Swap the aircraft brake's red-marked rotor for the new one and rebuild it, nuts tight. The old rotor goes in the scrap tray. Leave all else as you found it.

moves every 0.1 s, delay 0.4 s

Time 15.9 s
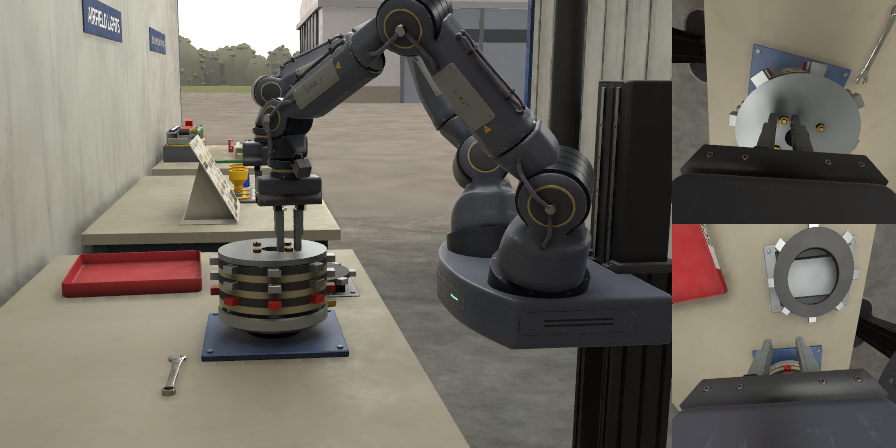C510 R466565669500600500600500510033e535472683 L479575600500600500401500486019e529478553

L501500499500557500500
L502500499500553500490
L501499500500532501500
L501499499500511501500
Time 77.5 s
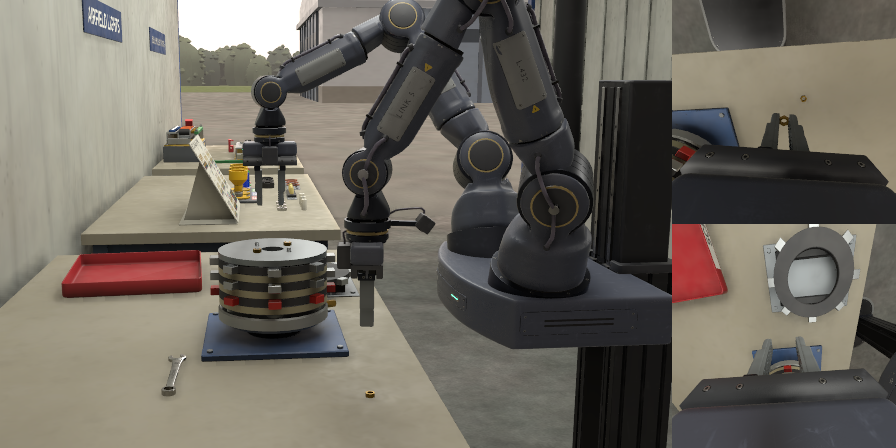C510 R466565669500600500600500510033e535472683 L512595546500600500489500401012e548467539

L501512500500501500500
hold
hold
L501500500
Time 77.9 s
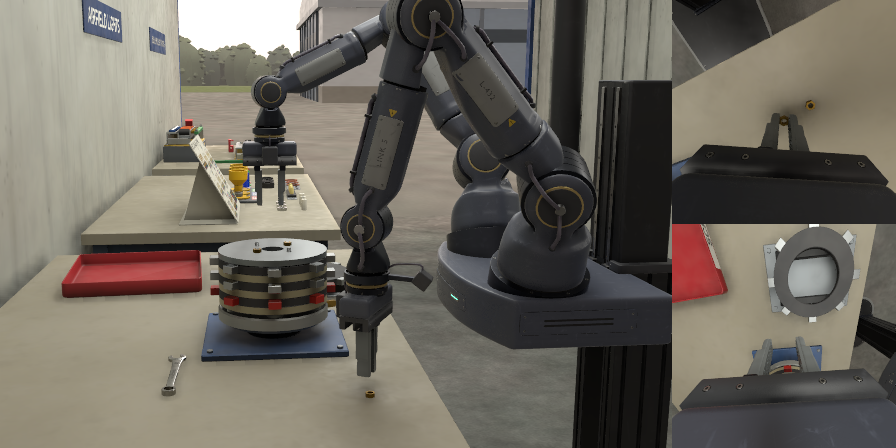C510 R466565669500600500600500510033e535472683 L512614546500600500460500408012e530479540

hold
L501500500500500500510
L501500500500500500509
hold
hold
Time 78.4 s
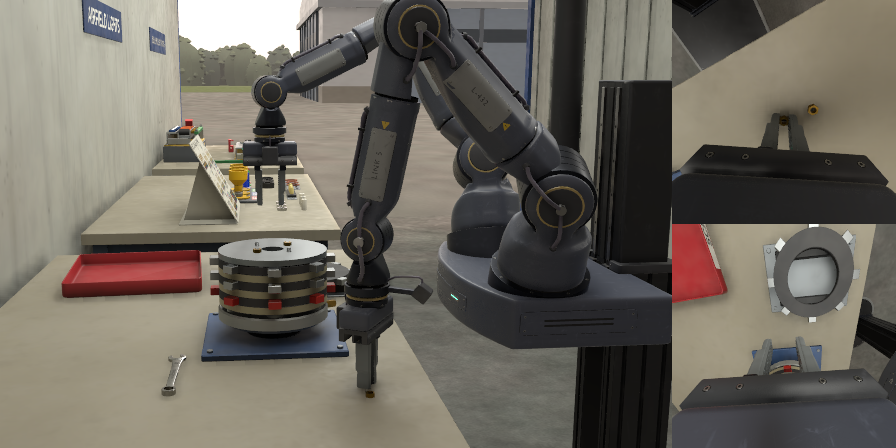C510 R466565669500600500600500510033e535472683 L512617546500600500459500409012e527482541

L500497500
L500488499500503500500
L501477499500508501500
L502464500500519501500
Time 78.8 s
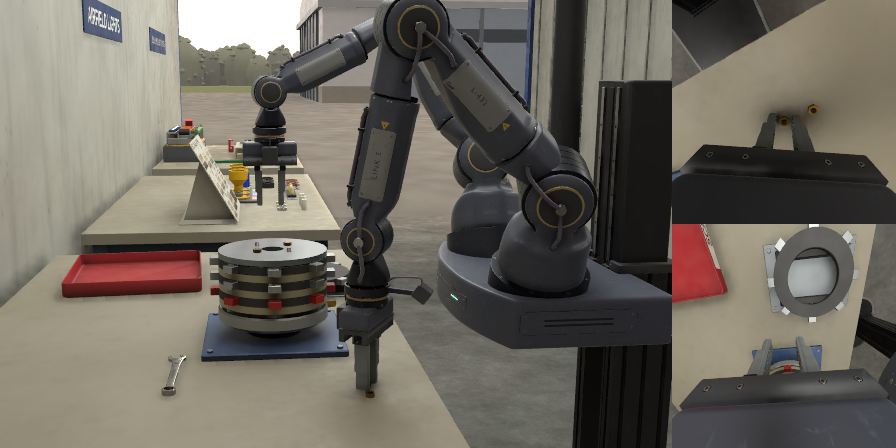C510 R466565669500600500600500510033e535472683 L512617546501600500459500409021e527482541

L501454500500529500500
L501448500500535500500
L500446501500538500500
L497447506500541500500
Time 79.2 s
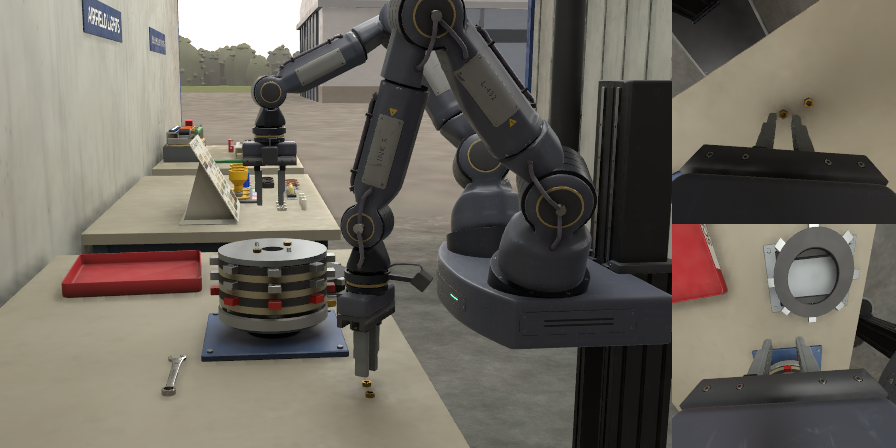C510 R466565669500600500600500510033e535472683 L512610546500600500450500413021e532478539

L494450513500543499500
L488458525500545499500
L482468536500545500500
L478481544500542500500
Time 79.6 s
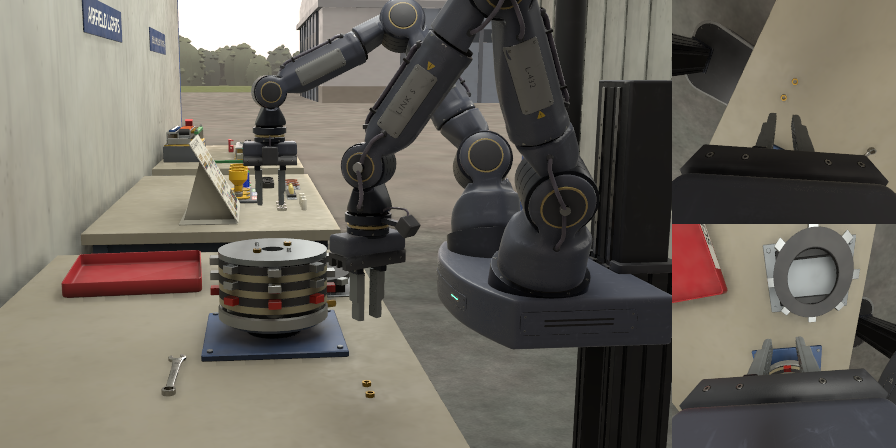C510 R466565669500600500600500510033e535472683 L512587546499600500413500451021e554467529

L477492548500538500500
L477498549500534500500
L477499548500532500500
L476499547501532500500
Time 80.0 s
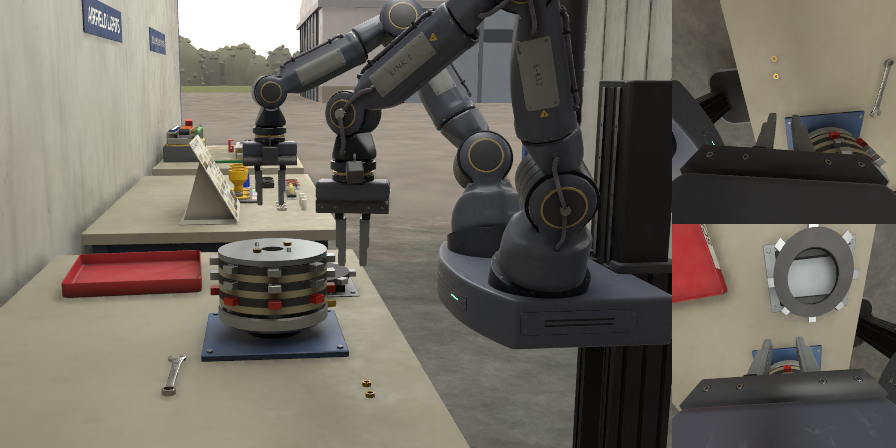C510 R466565669500600500600500510033e535472683 L505570559500600500401500517021e562465528

L477500547501532500500e466515523
L477500548500532501500
L476499548500532501500
L477499547501531500500
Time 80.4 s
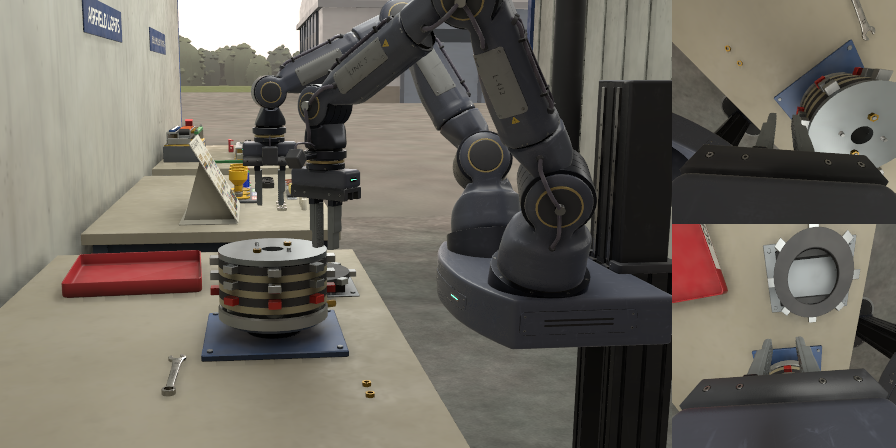C510 R466565669500600500600500510033e535472683 L495569580500600499424501565021e547469535

L479501542501528500500
L486507530501520501500
L492513516500512501500
L497513506
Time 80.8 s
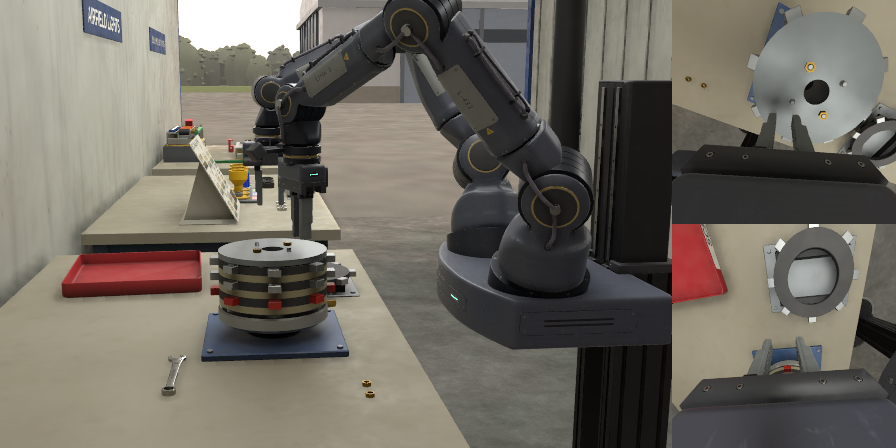C510 R466565669500600500600500510033e535472683 L484569602500600499463501593021e532477546

L500510501501501500488
L502506499501500500500
hold
L501499499
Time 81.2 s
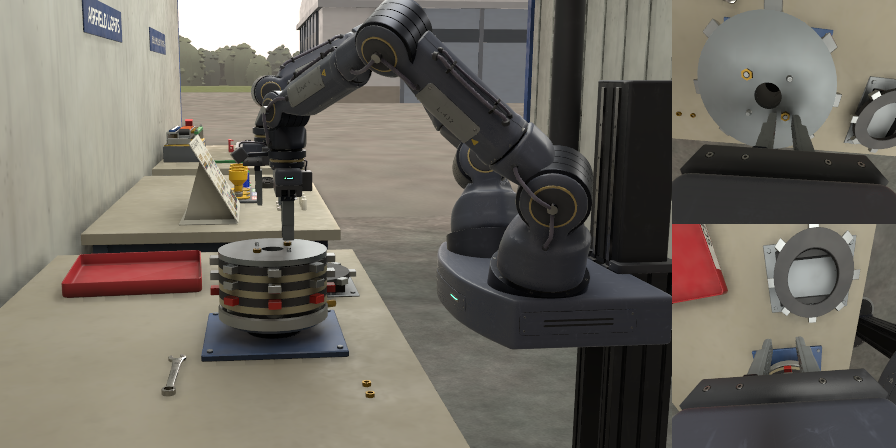C510 R466565669500600500600500510033e535472683 L478573613500600499490501599021e522485555

hold
L501499499500500500495
hold
L501499499500500501504
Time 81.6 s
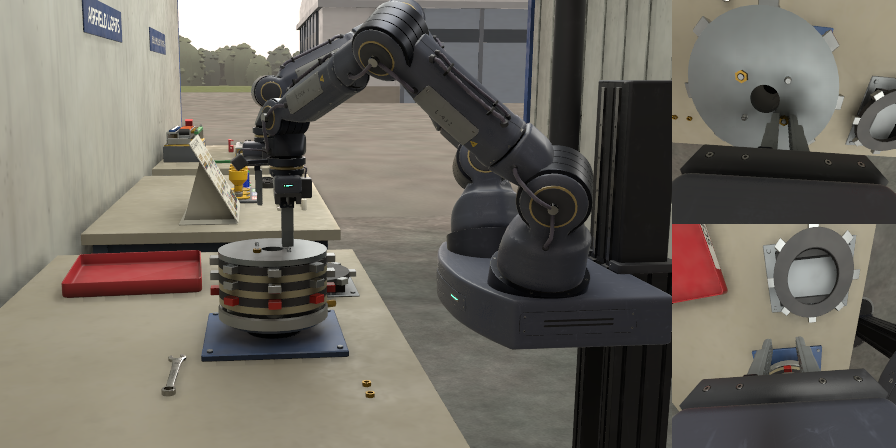C510 R466565669500600500600500510033e535472683 L478576614500600500490500599013e521486555

hold
L501499499500500500500
hold
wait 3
L501499499500476500500
